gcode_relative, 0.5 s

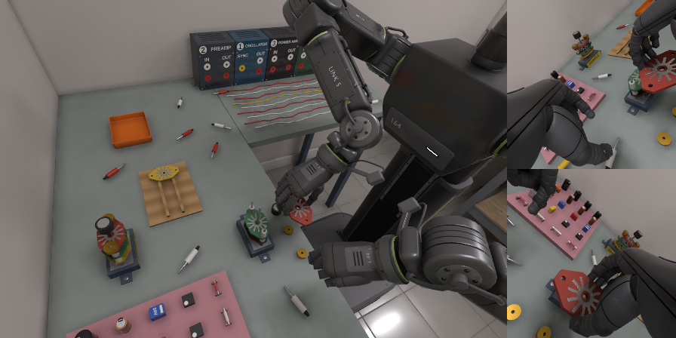R 478 34 160, 1 -1 -100, 100 -1 1, 48, tips 13 10 104, 18 70 105, 3 71 105, -11 67 102, -23 66 91. L 500 165 173, -11 -22 -97, -90 43 0, 24, tips 13 -14 104, 12 -65 106, 5 -36 62, -8 -34 55, -18 -33 50. Base. Camera 741 267 619, -35 -58 -73, -90 42 9

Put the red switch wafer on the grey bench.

T1 G91 G1 X-12.5 Y6.6 Z-74.8 A0.0 B0.0 C0.0 S32.9
T1 M100 (thumb) 0.4 -4.1 1.0
T1 M100 (index) 0.0 1.3 0.2
T1 M100 (ring) -0.9 -0.7 0.1
T2 G91 G1 X0.0 Y0.0 Z0.0 A0.0 B0.0 C0.0 S24.1
